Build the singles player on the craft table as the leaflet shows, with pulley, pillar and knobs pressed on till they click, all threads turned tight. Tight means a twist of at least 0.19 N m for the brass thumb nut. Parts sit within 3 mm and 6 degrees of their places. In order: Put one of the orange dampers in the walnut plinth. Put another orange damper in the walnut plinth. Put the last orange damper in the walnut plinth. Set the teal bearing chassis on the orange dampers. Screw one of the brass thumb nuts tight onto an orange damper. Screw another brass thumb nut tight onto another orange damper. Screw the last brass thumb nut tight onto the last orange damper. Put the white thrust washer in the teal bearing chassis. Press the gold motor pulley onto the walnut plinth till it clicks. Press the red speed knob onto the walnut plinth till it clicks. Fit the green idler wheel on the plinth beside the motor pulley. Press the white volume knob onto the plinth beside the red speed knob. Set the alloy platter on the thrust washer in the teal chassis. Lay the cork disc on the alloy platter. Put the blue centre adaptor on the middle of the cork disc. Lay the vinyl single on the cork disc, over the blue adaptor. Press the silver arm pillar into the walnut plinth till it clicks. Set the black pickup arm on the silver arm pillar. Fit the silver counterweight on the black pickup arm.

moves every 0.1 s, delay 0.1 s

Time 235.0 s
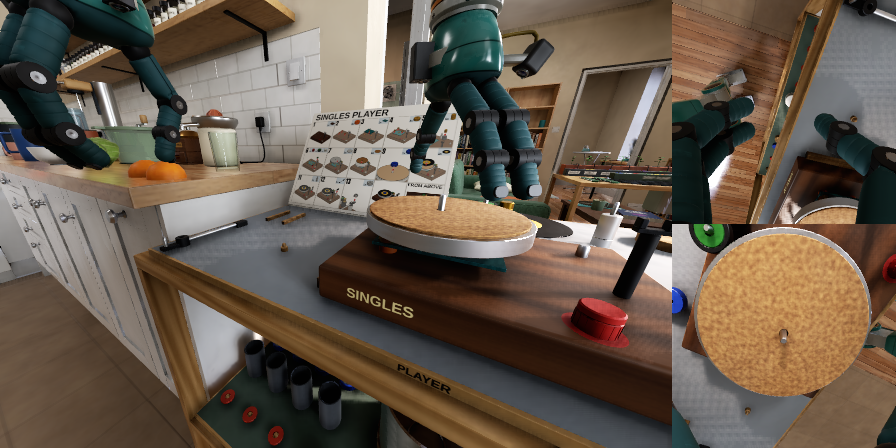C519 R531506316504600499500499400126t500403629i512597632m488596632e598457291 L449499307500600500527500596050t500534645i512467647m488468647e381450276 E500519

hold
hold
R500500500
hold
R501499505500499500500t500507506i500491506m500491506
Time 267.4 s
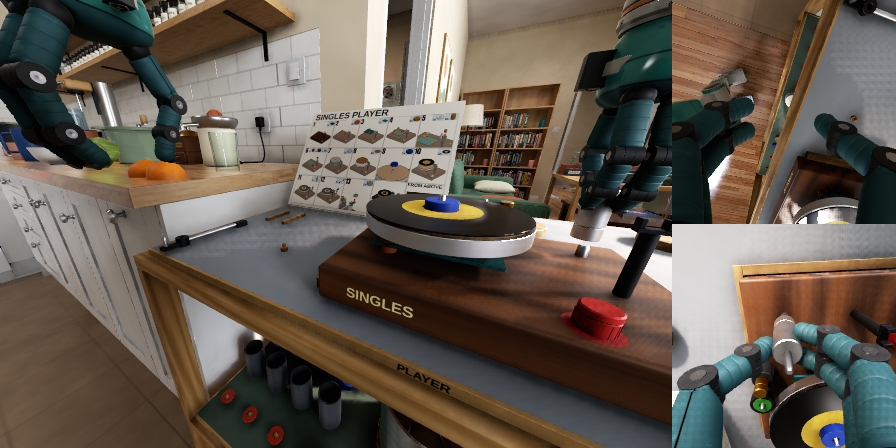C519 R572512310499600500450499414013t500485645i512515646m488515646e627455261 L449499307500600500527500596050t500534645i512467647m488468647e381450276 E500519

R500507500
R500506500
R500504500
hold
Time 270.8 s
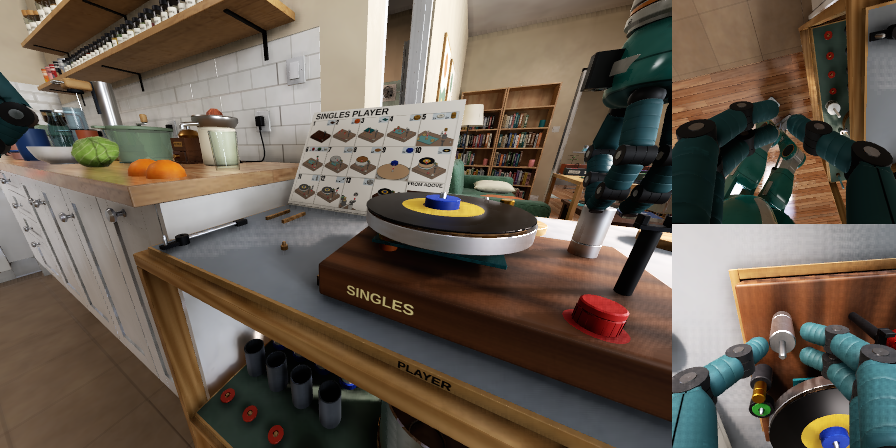C519 R572510309499600500446499416026t500478645i512522646m488521646e628453260 L414502300501600500574499567011t500514642i512486644m488486644e364446246 E500519

R501490486499528499500m500501500 L452510490500525500500t500505502
R501490485500528499500 L452510490500525500500
R501490485500528500500 L452510490501524501500
R501490486499528500500 L454509490501524501500
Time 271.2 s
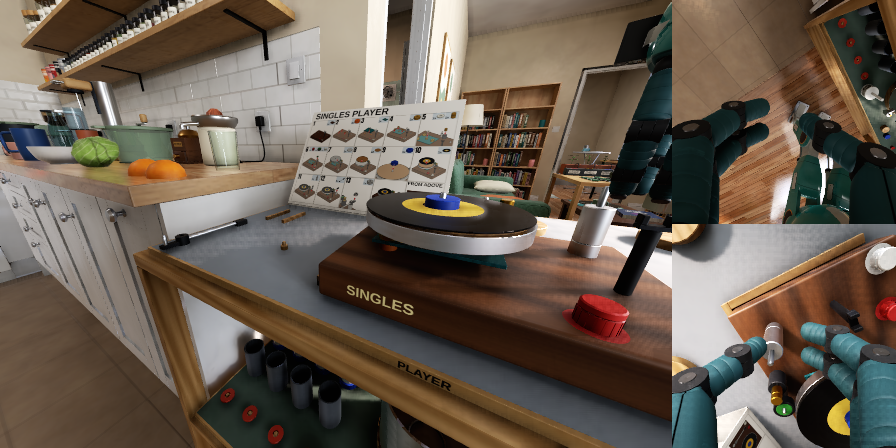C519 R572505302499600500414500448028t500477645i512522646m488522646e629450254 L390507295501600500595499532025t500522645i512480646m488480646e363438225 E500519

R501490486499529500500 L458508491500522500500e501495480
R500490486499529499500 L464507493500519500500
R501491486500527499500 L472506495501514501500
R501492487500523500500 L480505496500510501500
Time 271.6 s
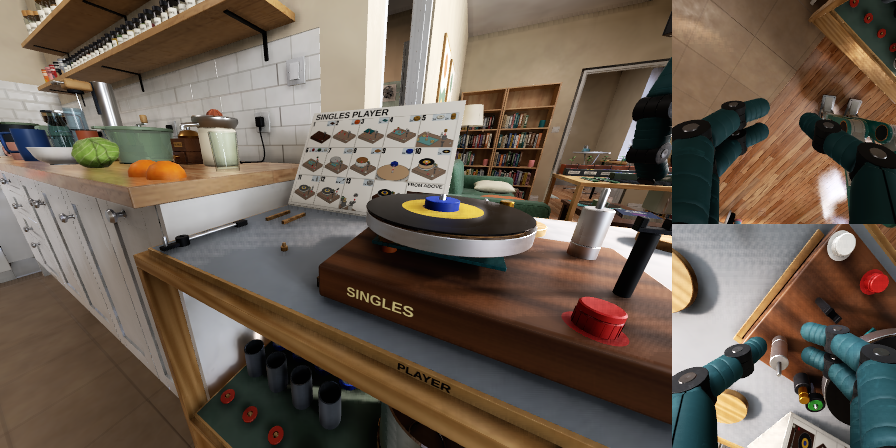C519 R572502297500600500401500483028t500477645i512522646m488522646e630448251 L375511291501600500600499507025t500522645i512480646m488480646e364437219 E500519

R501495493500514500500 L490502498500506500500
R500499498499505500500
hold
R500500500
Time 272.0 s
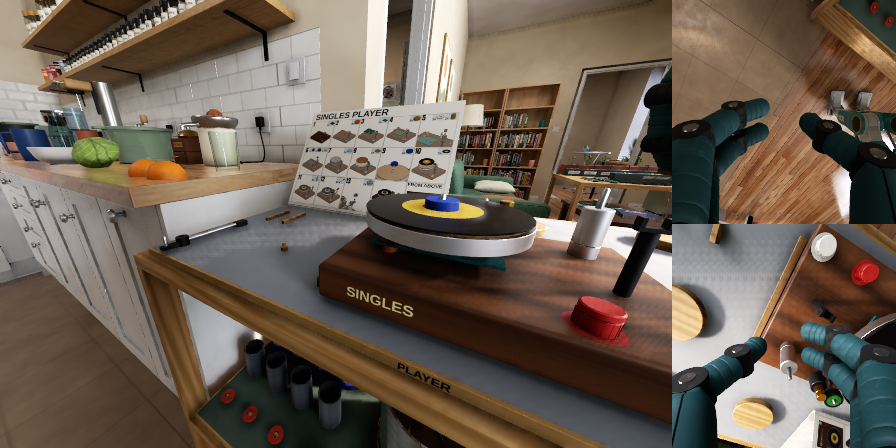C519 R572500294500600500400500501028t500477645i512522646m488522646e631446248 L371511291501600500600499500025t500522645i512480646m488480646e364437218 E500519

B500500499
B500500492
L500500500 B500500480
B500500465
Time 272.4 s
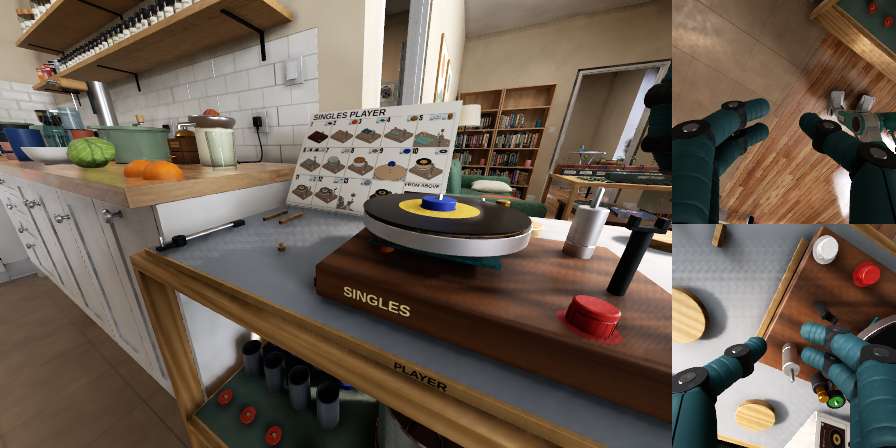C519 R572500294500600500400500501028t500477645i512522646m488522646e631446249 L372511291501600500600499500025t500522645i512480646m488480646e364437217 E500519

B500500451
B500499440
B500499433
B500500429
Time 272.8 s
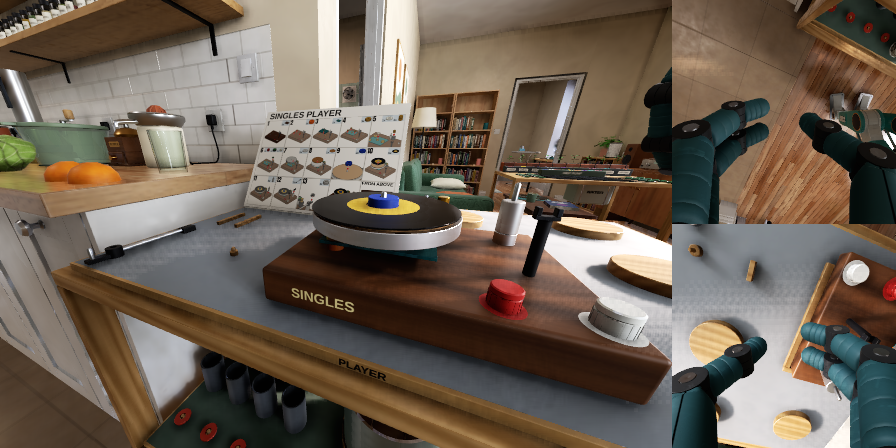C519 R572500294500600500400500501028t500477645i512522646m488522646e631446248 L372511291501600500600499500025t500522645i512480646m488480646e364437218 E500519

B499500426
B499500428
B500499434
B500499442
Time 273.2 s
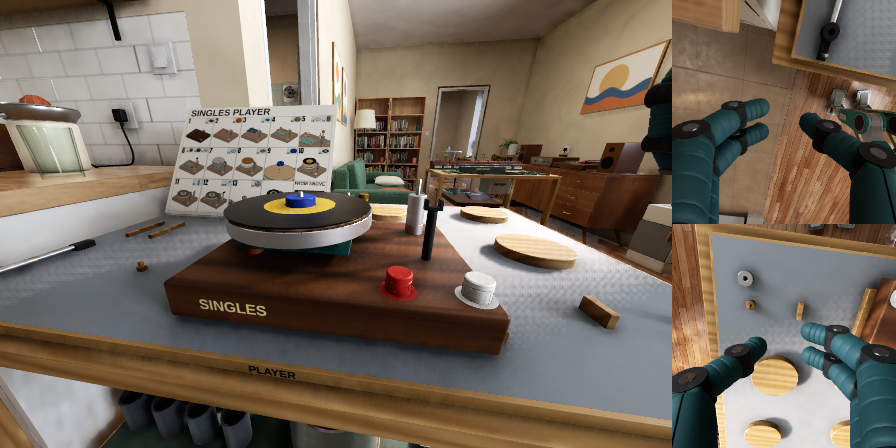C519 R572500294500600500400500501028t500477645i512522646m488522646e630446252 L372511291501600500600499500025t500522645i512480646m488480646e364437215 E500519

B500500453
B500500466
B500500480
hold
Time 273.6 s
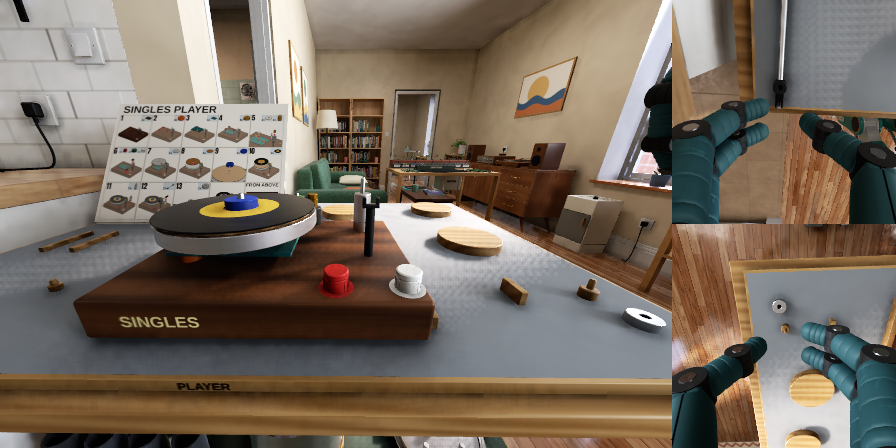C519 R572500294500600500400500501028t500477645i512522646m488522646e631446249 L372511291501600500600499500025t500522645i512480646m488480646e364437217 E500519

hold
hold
hold
hold
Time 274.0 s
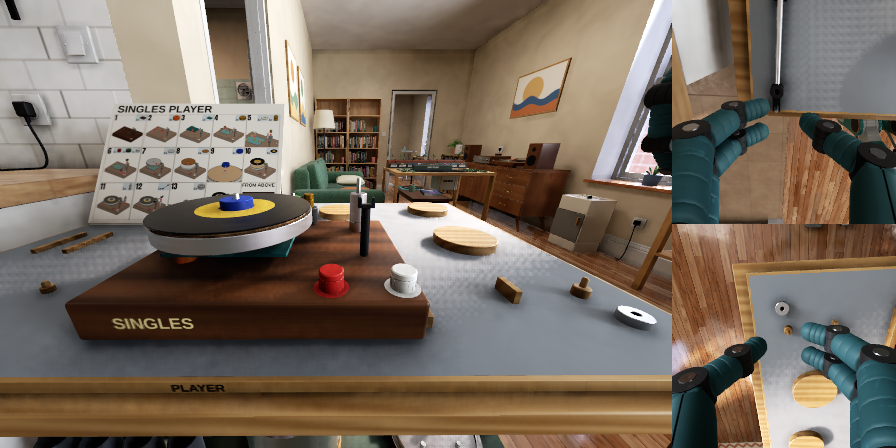C519 R572500294500600500400500501028t500477645i512522646m488522646e631446248 L371511291501600500600499500025t500522645i512480646m488480646e364437218 E500519

R500504501 L499503500
R500511502 L498509501
R500528504500500501500 L498521502
R499542505500500502500 L498531502
R499546505500500502500 L498530502
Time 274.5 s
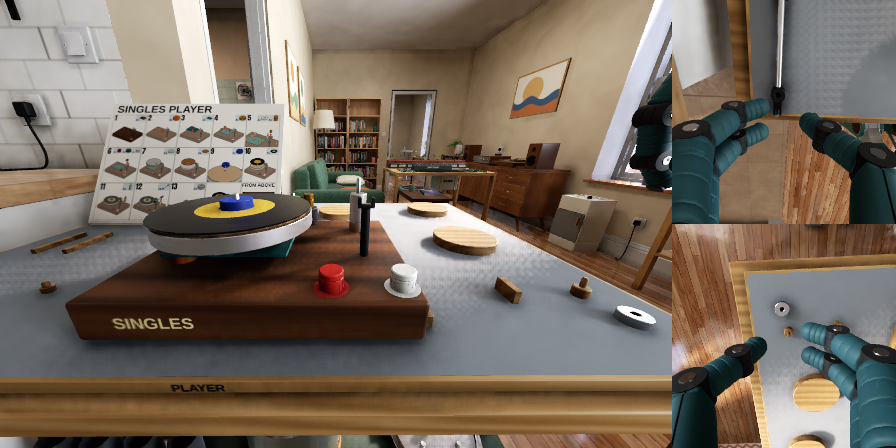C519 R573506295500600500400500501028t500477645i512522646m488522646e631448249 L371516291501600500600499500025t500522645i512480646m488480646e364437219 E500519

R499541504 L498522501
R500533504501500501500 L499511500500500501500
R500524503
R500512501
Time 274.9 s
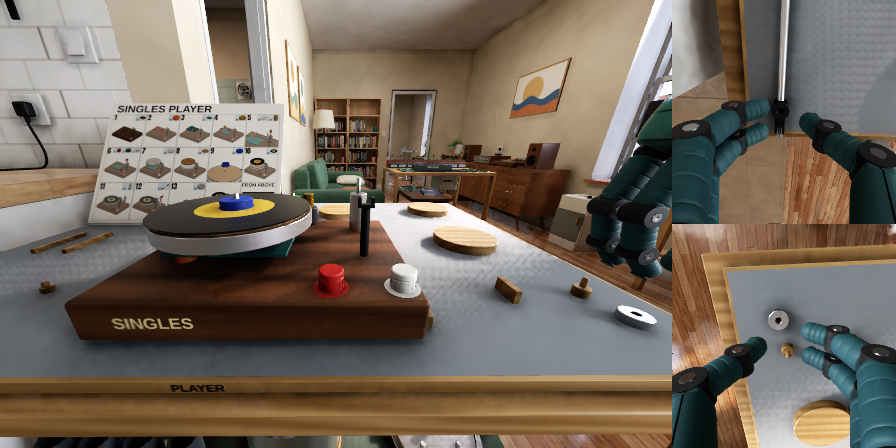C519 R572524297498600500400498500028t500477645i512522646m488522646e631454251 L370526291500600500600500500025t500522645i512480646m488480646e363439223 E500519

L500500500
hold
hold
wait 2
R503508498 L499509496500504500500
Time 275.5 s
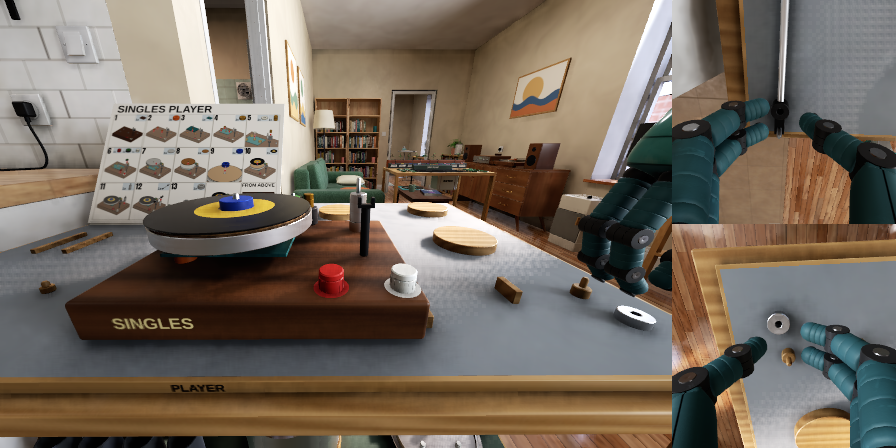C519 R573527297498600500400498500028t500477645i512522646m488522646e631455252 L370526291500600500600500500025t500522645i512480646m488480646e363439223 E500519

R505516496 L498517492500507500500
R504518496 L498519494500505500500
R502514498500500501500 L499516498
R501512499 L500513500
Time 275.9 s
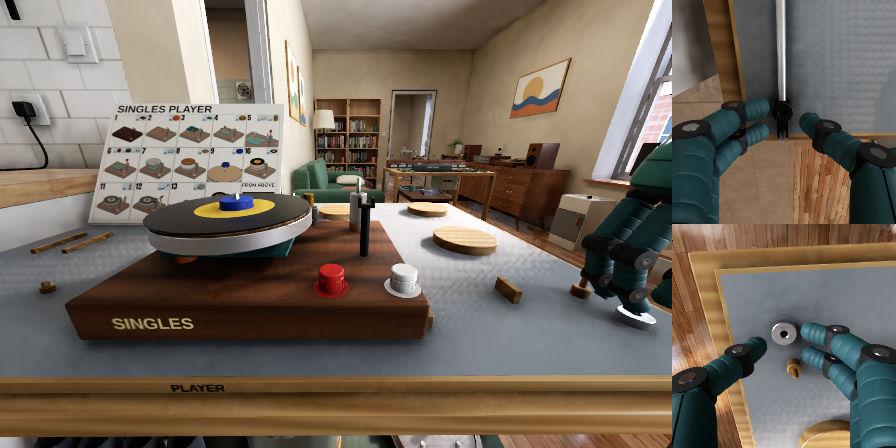C519 R574532296498600500400498500028t500477645i512522646m488522646e632456251 L370531289500600500600500493025t500522645i512480646m488480646e363439223 E500519

R500509501 L500510500
R500505500 L500506500
R500502500
hold
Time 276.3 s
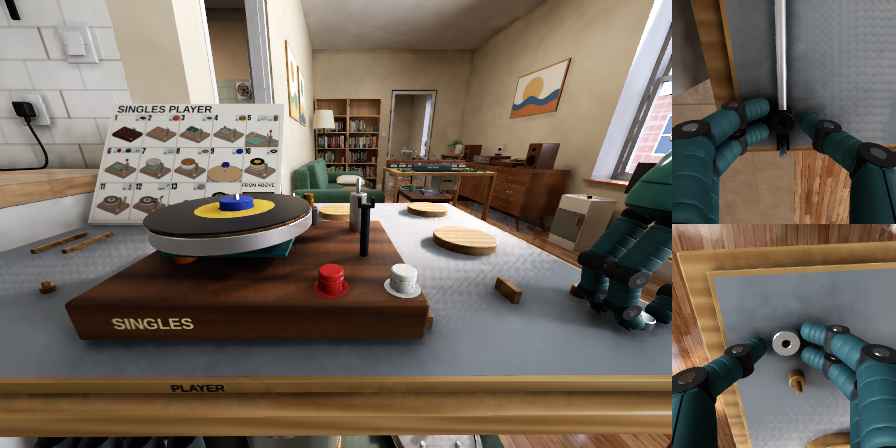C519 R574536296497600500400497500028t500477645i512522646m488522646e632457251 L369535289500600500600500493025t500522645i512480646m488480646e363440225 E500519

hold
Rt500498501 L500501500500501500500t500495500i500504500m500504500
hold
Li500505500
L499501500499499500500t500494499i500505500m500504500
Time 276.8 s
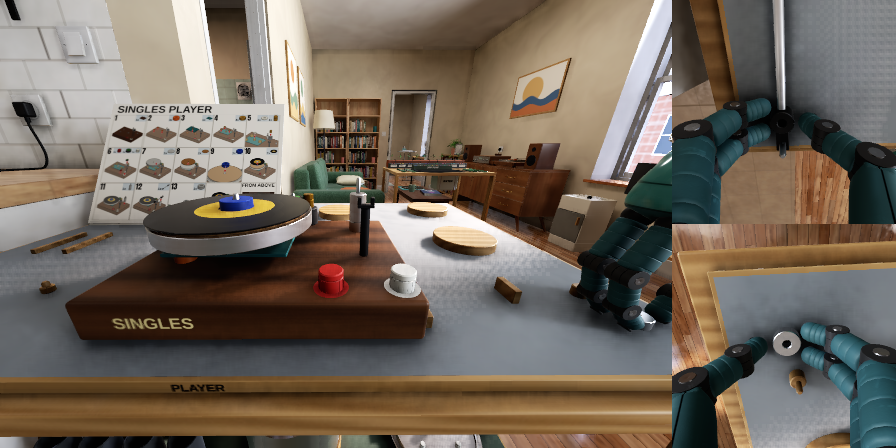C519 R574536296497600500400497500027t500477645i512522646m488522646e632458251 L370535289500600501600500492021t500520646i512482646m488482646e363440225 E500519

Lt500494499i500505500m500504500
Lt500494499i500505500
Rt500497501 Lt500499500i500499500m500504501
Li500499500m500504501
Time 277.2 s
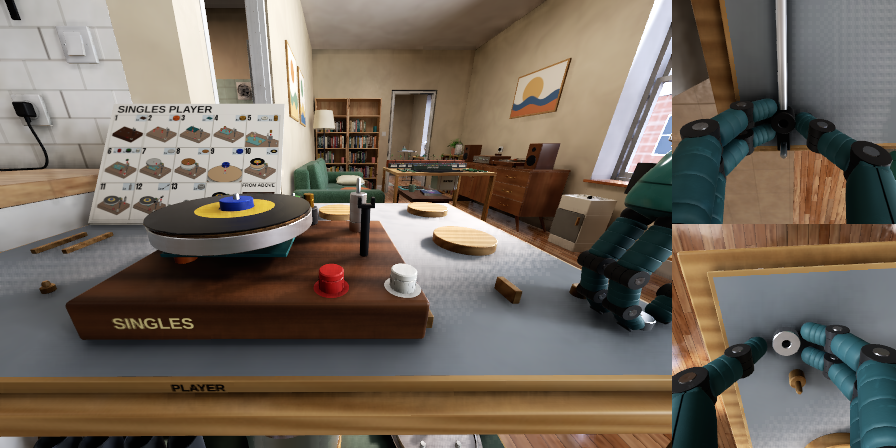C519 R574536296498600500400498500028t500477645i512522646m488522646e632458251 L369535289500600500600500493013t500517646i512486647m488486646e363440225 E500519

Lm500505500
Lt500494498i500505499m500503499
L501500500t500485494i500512496m500509496
L501499500t500477489i500518493m500515493
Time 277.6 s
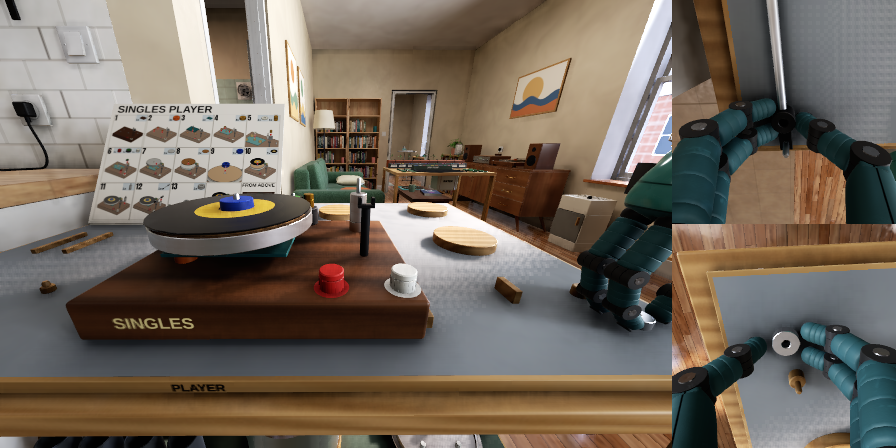C519 R574536296498600500400498500028t500477645i512522646m488522646e632458251 L369535289500600500600500493012t500516646i512486647m488488647e363440225 E500519

L501496500t500478489i500518492m500516492
L502488501t500478489i500519492m500517492
L505479502
L512475504500495500500t500479490
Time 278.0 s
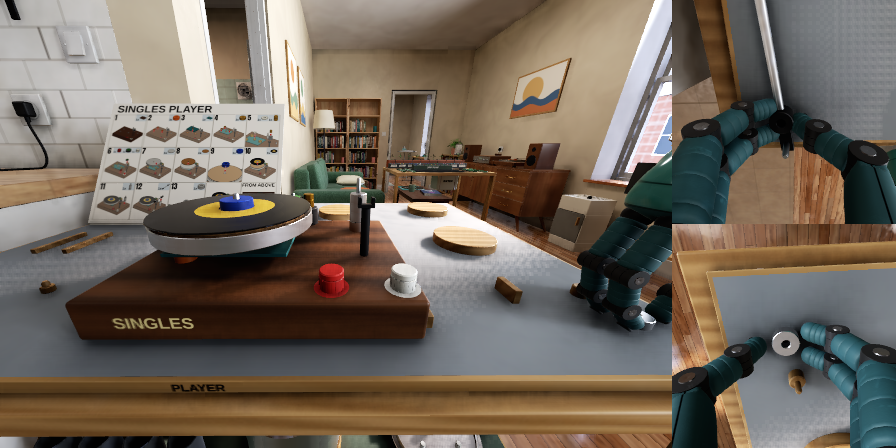C519 R574536296498600500400498500028t500477645i512522646m488522646e632458251 L370533289500600500600500493008t500513645i512487647m488489646e363439224 E500519

L520475506500490500500i500520491
L525479508500485500500
Rt500497501 L526484509500482500500
Rt500497502 L527489509500482500500
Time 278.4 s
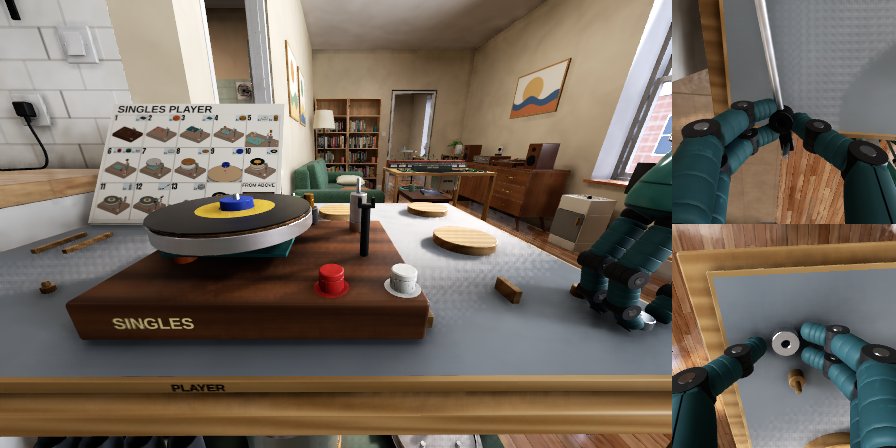C519 R574536296497600500400497500028t500477645i512522646m488522646e632458251 L379522292500600500599500510008t500513645i512487647m488489646e363439224 E500519

L527490509500481500500
L528492509500481500500
L529493510500481500500
L529493510500481500500
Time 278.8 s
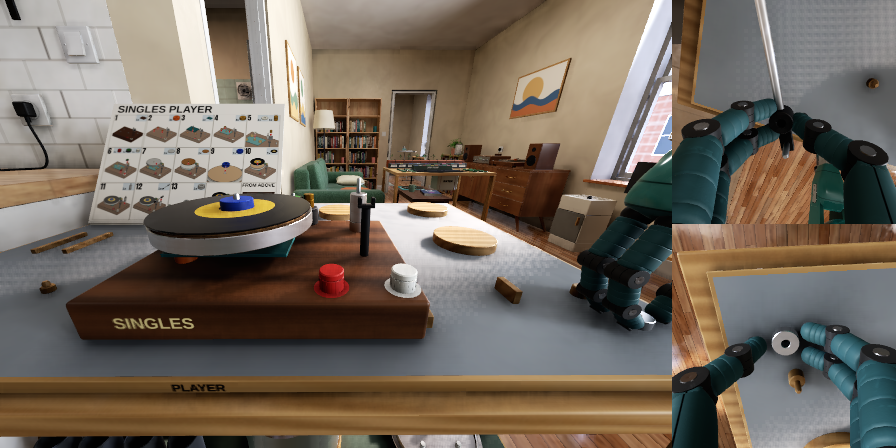C519 R574535296498600500400498500028t500477646i512522646m488522646e632458251 L389518296500600500594500534008t500513645i512487647m488489646e363441228 E500519

L528493509500481500500
L529493509499481500500
Rt500497500 L529493510499481499500
L528494510500481500500
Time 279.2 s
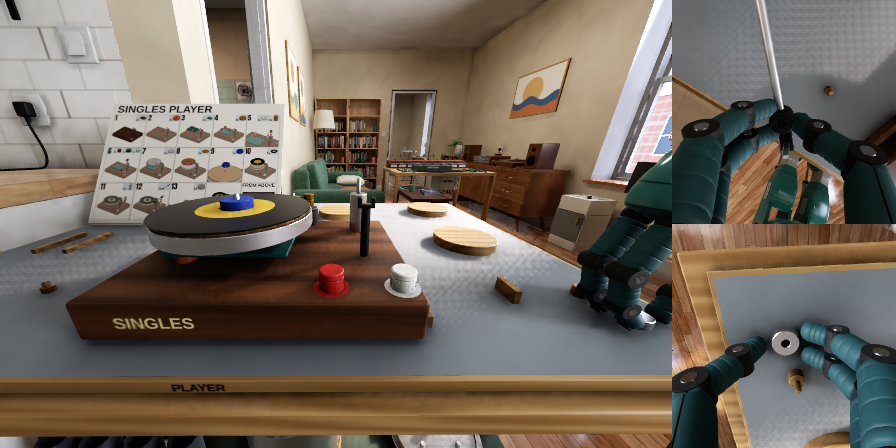C519 R574535296498600500400498500028t500477646i512522646m488522646e632458251 L402515300500600500581500559008t500513645i512487647m488489646e363445237 E500519

L528493509500481500500e505506524
L529493509500481500500
Rt500497501 L529493510500481500500
L529494510500480500500
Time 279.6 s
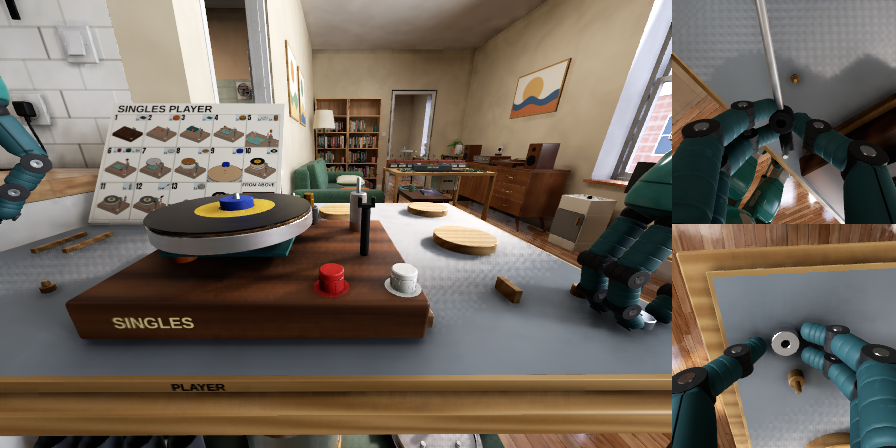C519 R574535296498600500400498500028t500476645i512522646m488522646e632457251 L414512304500600500561500579008t500513645i512487647m488489646e365448248 E500519

L528493510500481500500
L528493509500481500500
L528493509500481500500
L529494509500481500500
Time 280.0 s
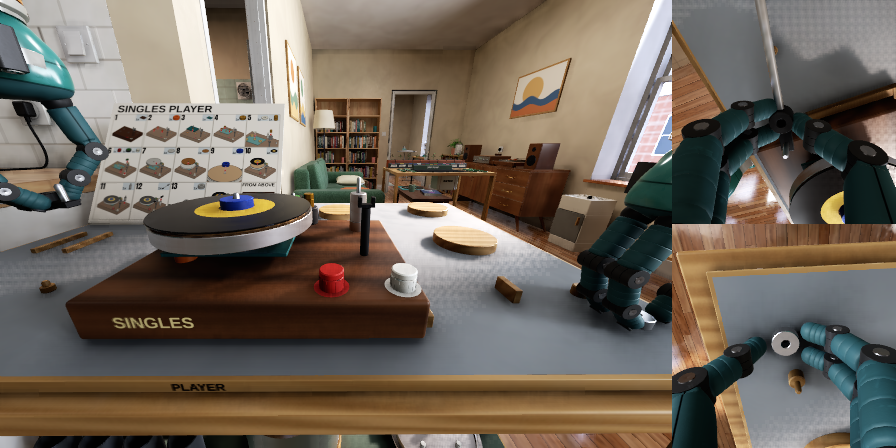C519 R574535296498600500400498500028t500476645i512522646m488522646e632457251 L426509308500600500536500593008t500513645i512487647m488489646e369451260 E500519

L529494510500481500500
L529494510500481500500
L528493509500481500500e519499524
L528493509500481500500e520498523
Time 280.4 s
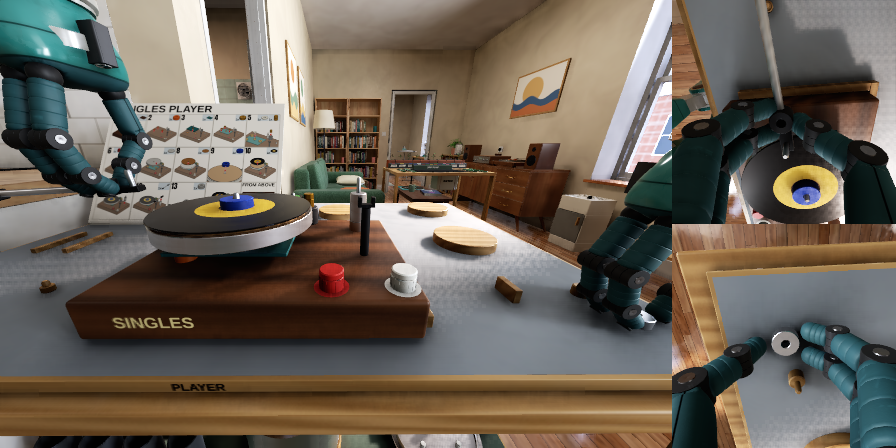C519 R574535296498600500400498500028t500476645i512522646m488522646e632457251 L439507312500600500509500600008t500513645i512487647m488489646e376453272 E500519

L529493509500481500500e521496522
L529494510500481500500e523497522
L529493510500481500500e524497521
L528493509500481500500e524500520
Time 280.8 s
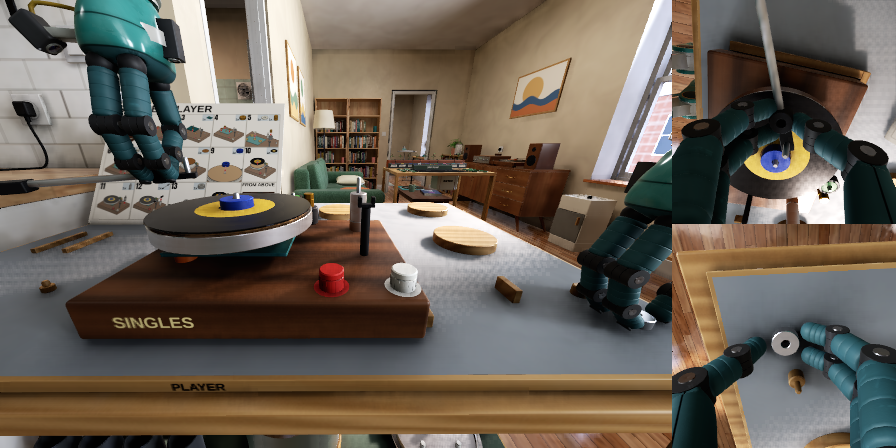C519 R574535296497600500400497500028t500476645i512522646m488522646e632458251 L451504316500600500480500598008t500513645i512487647m488490646e385452281 E500519

Rt500496501 L528494509500481500500e524498518
L529493510500481500500
L529493510500481500500
L528494509500481500500
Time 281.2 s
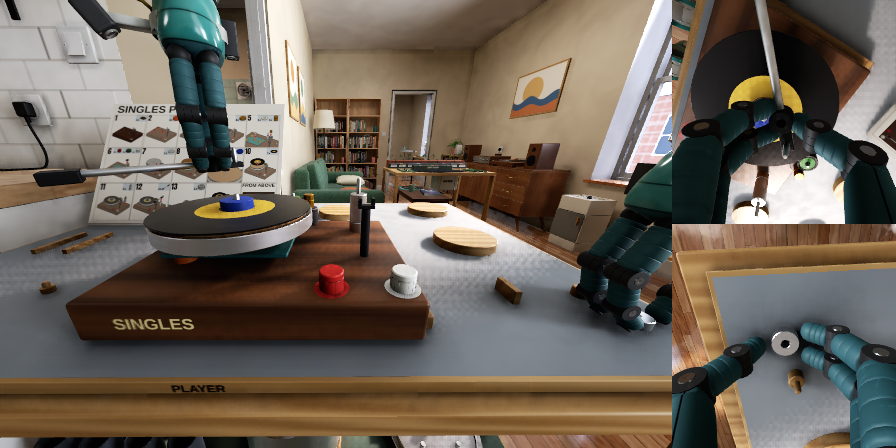C519 R574536296497600500400497500029t500476645i512522646m488522646e632458251 L464501320500600500453500588008t500513645i512487647m488490646e396451289 E500519

L529493509501481500500
L529493509501481500500
L529493510500481500500
L528494510500481499500t500480490i500521490
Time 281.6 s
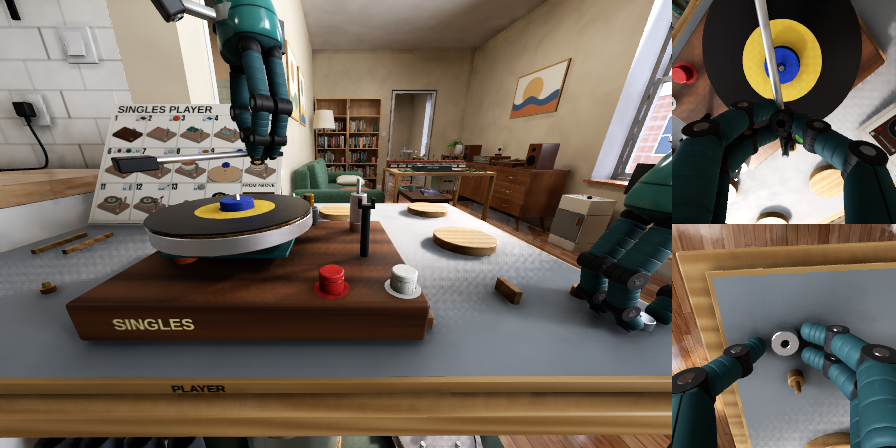C519 R574536296497600500400497500029t500476645i512522646m488522646e632458251 L476498324500600500430500571008t500513645i512487647m488490646e408449295 E500519

Rt500497502 L529493510500481499500
L529494509500481500500
L529494509500481500500
L529495510500481500500
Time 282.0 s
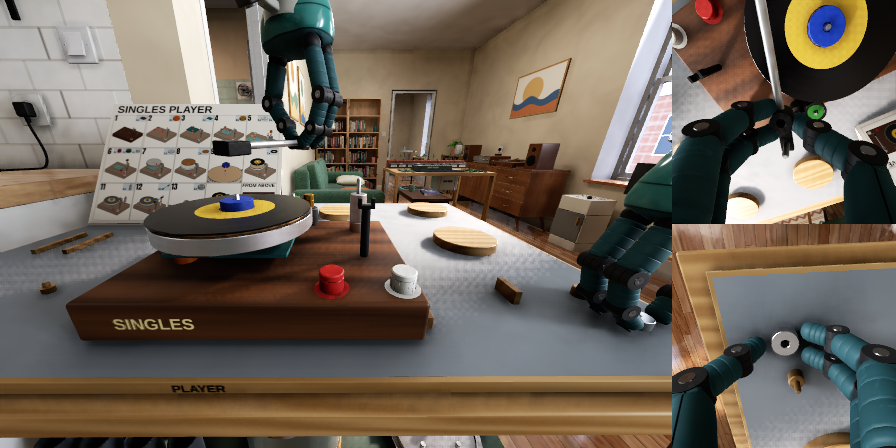C519 R574536296498600500400498500028t500476646i512522646m488522646e632458251 L489495328500600500413500549008t500513645i512487647m488490646e421447299 E500519

L529496510501481500500
Rt500497501 L529500509501482500500
L528504509500482500500
L522510508500485500500
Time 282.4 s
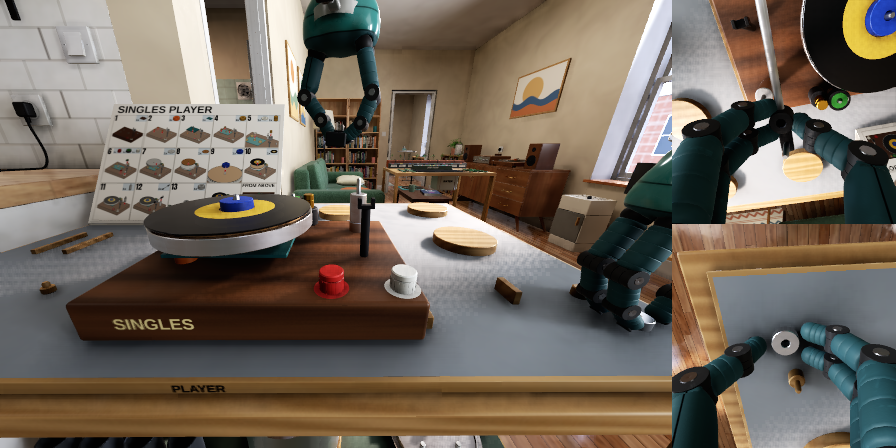C519 R574536296498600500400498500028t500476646i512522646m488522646e632458251 L501494332500600500403500522008t500513645i512487647m488490646e434445301 E500519

Rt500497500 L514513505500489500500
L507510503
hold
L500500500
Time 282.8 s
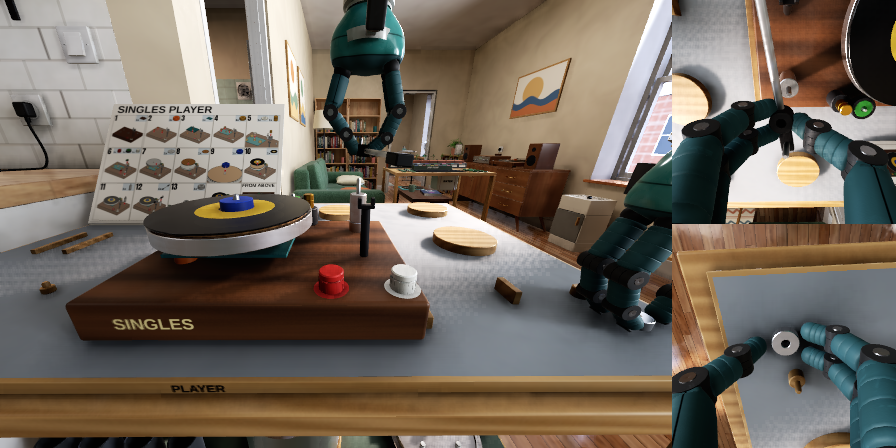C519 R574536296498600500400498500028t500476645i512522646m488522646e632458251 L508498334500600500400500506008t500513645i512487647m488490646e441447302 E500519

Rt500497501
L499501499500500499500
L497505497500504497500
L494510494500509494500
